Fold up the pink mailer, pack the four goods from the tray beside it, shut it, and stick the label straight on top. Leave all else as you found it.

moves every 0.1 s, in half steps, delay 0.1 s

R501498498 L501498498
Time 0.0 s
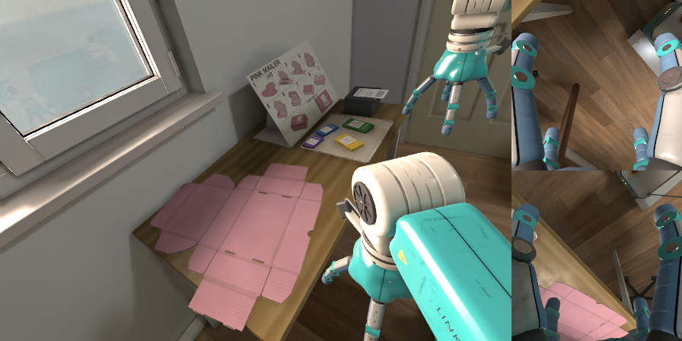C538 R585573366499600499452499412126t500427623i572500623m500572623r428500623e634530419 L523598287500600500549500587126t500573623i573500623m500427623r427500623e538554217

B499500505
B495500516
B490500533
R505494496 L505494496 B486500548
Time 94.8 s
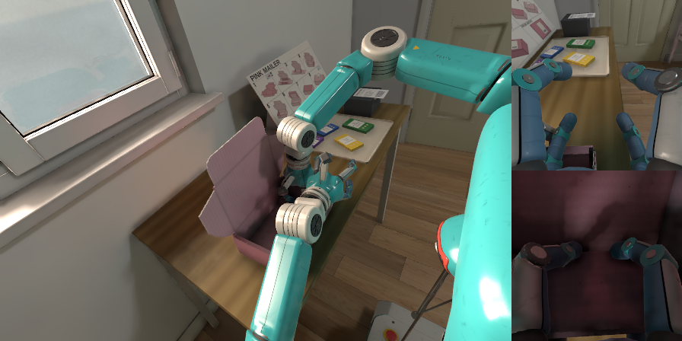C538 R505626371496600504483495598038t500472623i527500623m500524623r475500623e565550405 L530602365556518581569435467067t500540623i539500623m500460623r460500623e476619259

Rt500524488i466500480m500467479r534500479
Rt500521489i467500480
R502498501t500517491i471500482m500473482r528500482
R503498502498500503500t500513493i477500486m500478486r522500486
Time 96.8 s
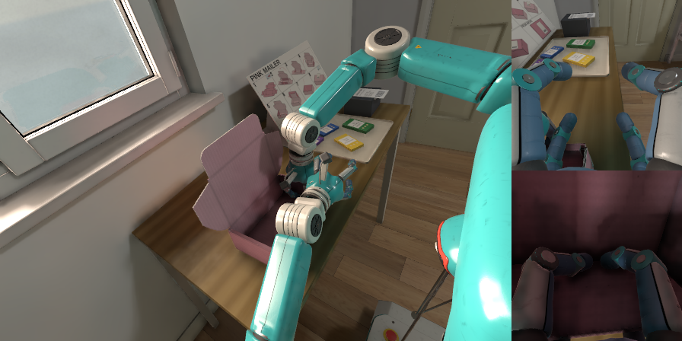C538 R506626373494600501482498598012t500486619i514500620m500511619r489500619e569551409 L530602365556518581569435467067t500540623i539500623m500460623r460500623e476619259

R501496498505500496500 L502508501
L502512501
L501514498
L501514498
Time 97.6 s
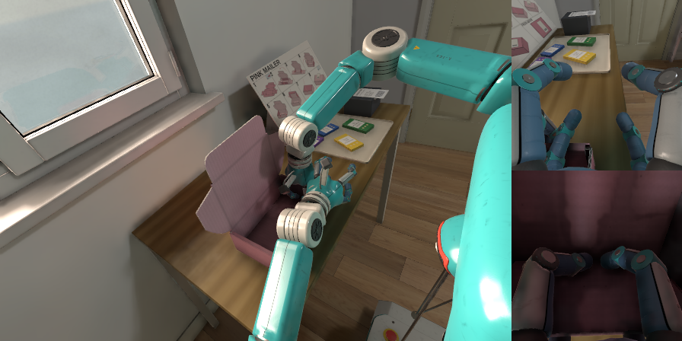C538 R506627373496600505482494598012t500485619i514500620m500511619r490500619e567551407 L529605365555517582570437466058t500540623i539500623m500468622r460500623e477620257

Lm500486501
Lm500485500
Lm500484500
Lm500483500
Rt500511494i479500486m500481487r520500486 L503518500m500482500
Rt500507497i484500491m500486492r514500491 L503524500m500481499
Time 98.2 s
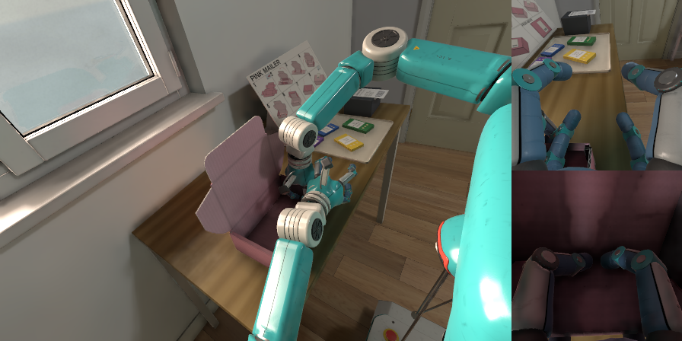C538 R506627373496600505482495598012t500485619i514500620m500511619r490500619e567551407 L529605365555518581570438466060t500540623i539500623m500466623r460500623e477620258

Rt500504498i488500494m500490495r510500494 L501530498m500480499
Rt500502498i491500495m500494496r507500496 L501536498m500479499
Rt500501499i494499497m500496498r505499498 L501538498m500478499
Rt500501499i495499497m500497498r503499498 Lm500477499
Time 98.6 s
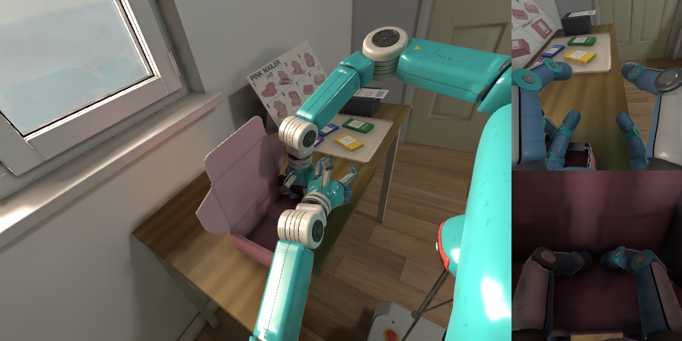C538 R506627373497600505482495598014t500484620i515500620m500512619r489500620e566551407 L530605365555517582571439465060t500540623i539500623m500466623r460500623e477620257

Rt500501500i496499498m500498499r502499498 Lm500476498
Rt500499500i497499498m500499499r502499498 Lm500475498
Ri498499499r502499499 Lm500474498
Ri499499499m500499499r502499499 Lm500472498
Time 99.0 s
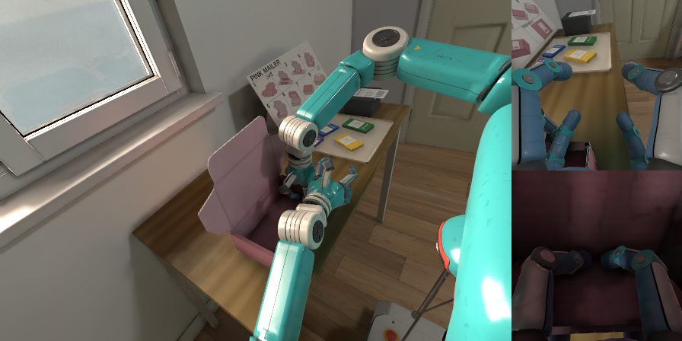C538 R506626373497600505482495598017t500483620i515500621m500513620r488500620e567551407 L530606364555517582572440465060t500540623i539500623m500466623r460500623e477620257

Ri499499499r501499499 Lm500471498
R500496500t500499501m500499500r501500500 L500532500t500503500i504500501m500466496r496500500
Rt500494502i505500501m500505502r494500502 L498518496489500487500t500512500i512500501m500456492r488500500
Rt500485503i515500503m500517503r482500503 L497500490485500487500t500519500i519500500m500446487r481500500
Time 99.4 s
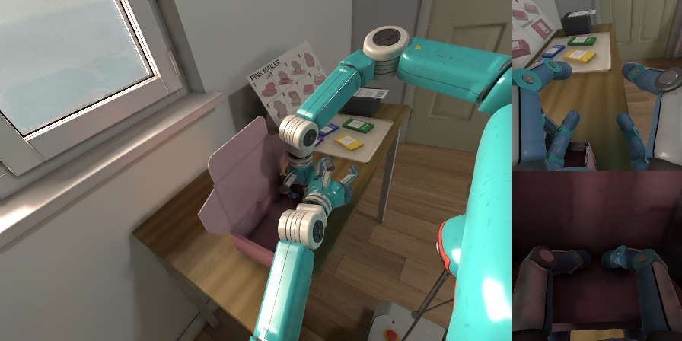C538 R506626373496600505482495598019t500482621i516500620m500514620r487500620e567551407 L530605364555518582571439465065t500542623i541500623m500463623r458500623e477620257

Rt500480502i522500503m500524503r475500503 L490480486479500488500m500446484e484478498
R497496500t500484501i519500502m500521502r478500502 L483464478474498491500m500455482e472460502
R496484502497502505500i514500500m500513500r486500500 L478464469465498507500
R496468502493502507500t500496500i507500500 L471470462457500526500i502500500m500485491
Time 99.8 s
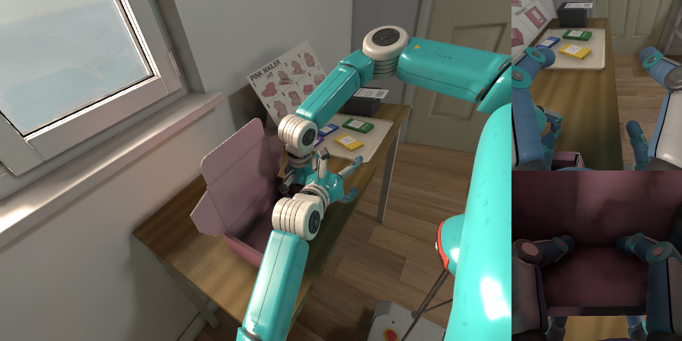C538 R505625373496600504482495598060t500462623i536500624m500536624r464500624e567550406 L529599361556528578569433474126t500559623i558500623m500419616r442500624e473615258

R500452503490500507500i503500500e527476514 L457480460457510540500m500492495
R506442512487498511500t500503499r499500500 L445490456459522547500m500491495
R519424521480492515500t500504500i499500500 L434502458467532550500m500484493
R535412527474482523500i495500499m500496499r505500499 L429512462476540551500
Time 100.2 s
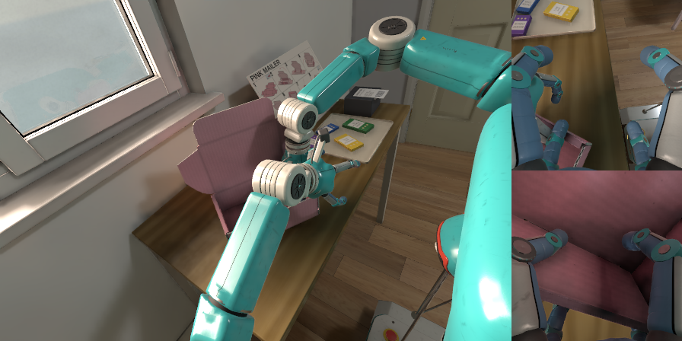C538 R504613372488599494486504599071t500455623i540500623m500539623r460500623e573545410 L521596353554564555584452473089t500559623i560500623m500457624r441500623e463590264

R548426544474468540500t500508499i490500498m500491499r510500498 L421522463478542551500m500458489
R501496498500498500500 L501496498501498498500t500497500i497500500m500448488r503500500
Lm500440485
R506494492494492505500t500508499r502500500 L503490502m500447483
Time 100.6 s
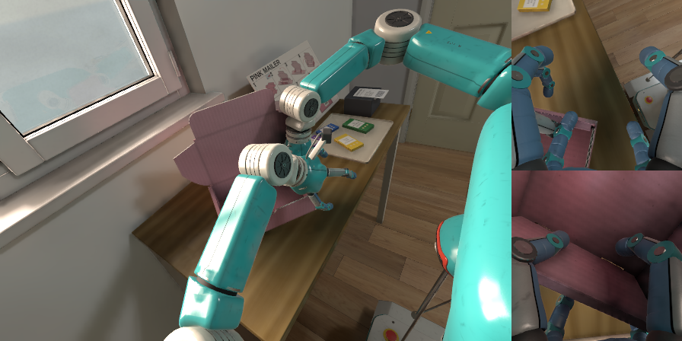C538 R504610373486599494489504599063t500460623i531500622m500536623r469500621e575544411 L522595353557566549582458461090t500557623i558500623m500453624r443500623e463588266

Rt500507499 Lm500454483
hold
R511496498t500505499i495500499m500489498r506500499 L486504502t500498500i498500500m500462485r502500500
R511504498i494500499m500488498 L486512500m500462485
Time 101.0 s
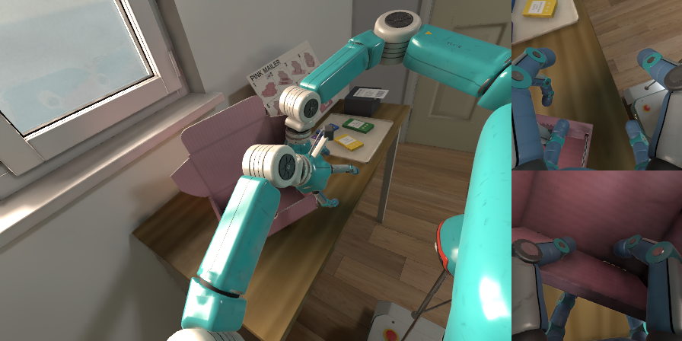C538 R503610372485599495491504600057t500465623i531500622m500535623r470500622e573544409 L522595353556567549583458463097t500556623i557500623m500446623r444500623e463588266

R510516497496490502500t500504499i494500499r506500499 L482522497t500499500m500462485
R510524497t500505499i495500500m500489498r504500500 L482532497
R511530498r503500500 L481538499m500461485
R511532498 L482538497
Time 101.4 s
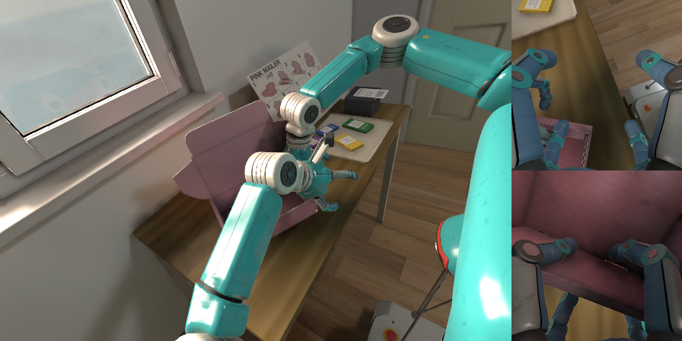C538 R503615372485599494491505599051t500467623i524500621m500531623r476500621e573546410 L522600352556566549583458463096t500555623i555500623m500446623r445500623e463590265

R511528498t500506499i498500500m500490498r503500500 L484536498
R511524498 L484528498
R511518498 L488518499
R511512498t500506499 L495504497
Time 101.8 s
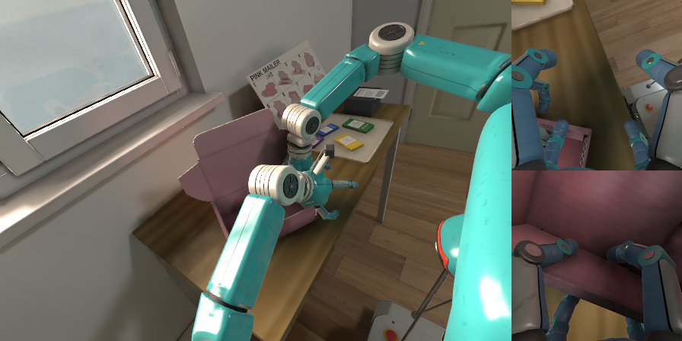C538 R502621372485599494491505599048t500468623i522500621m500530623r479500621e572550410 L522605352556566550583458462097t500555623i555500623m500444623r445500623e464594264

R513512499t500505499i501500500m500493498r499500500 L505494493
Rt500504500i502500501m500494499r497500501 L506482492m500467485
Rt500503500i504500501m500496499r496500501 L503472492m500472487
Ri504500501m500498499r495500501 L500478493m500480490
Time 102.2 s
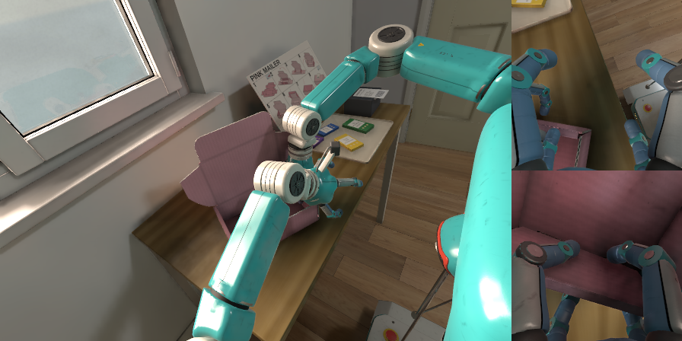C538 R503623372486599492490506599042t500471623i523500621m500527623r478500621e572551411 L524603351555567549583458464116t500555623i555500623m500426618r445500623e464593265

Rt500497501i506500502m500504501r493500502 Lm500489494
Rt500498501m500504501 Lm500514506
Ri504500501 Lm500522509
R501498498 Lm500525509
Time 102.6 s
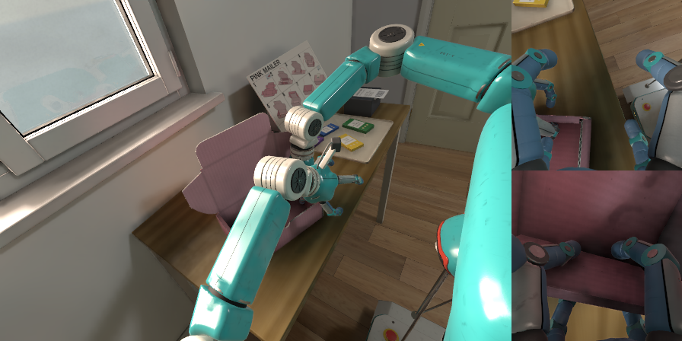C538 R504623372485599492487506599045t500470623i528500623m500529623r471500623e573551411 L524602351554568550584459465120t500555623i555500623m500421617r445500623e463592265

Lm500519505
hold
Lm500506500
hold
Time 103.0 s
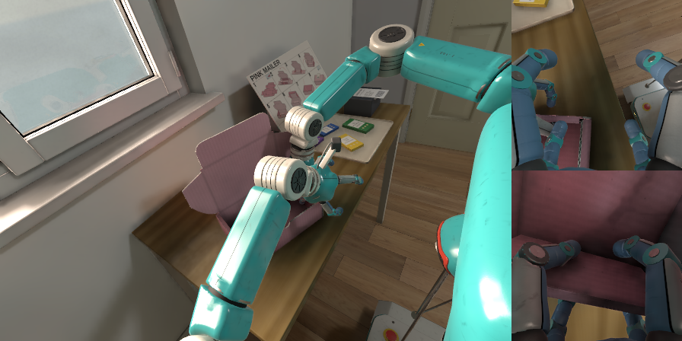C538 R504623372484598492487506599046t500470624i530500623m500529623r470500623e572551411 L524602351554568550584459465098t500555623i555500623m500443623r445500623e463591265

R500496500502500497500t500506500i495500500m500495500r506500500 L499496494t500505500i504500500m500497500r495500500
R500496500507498493500 L494492481
R500496500513494489500t500506500i495500500m500495500r506500500 L483490461499502502500m500496500
R499496502515494486500t500506500i495500500m500495500r506500500 L473486441498508506500t500501500
